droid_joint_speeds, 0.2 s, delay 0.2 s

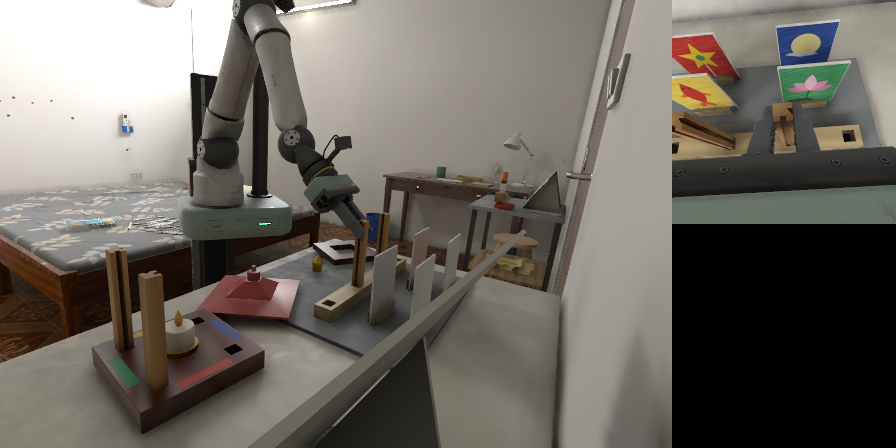R joints -20 25 -6 124 -43 -22 -149, 582 187 147, 64 39 -66, 52 -85 0, 17. Torso joints 463. Base. Camera 1138 -149 320, -87 44 -25, 43 90 7

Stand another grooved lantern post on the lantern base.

[0.42, -0.26, 0.38, -0.08, -0.79, 0.27, 0.69, 1.00, 0.000, 0.000, 0.000, 0.00]
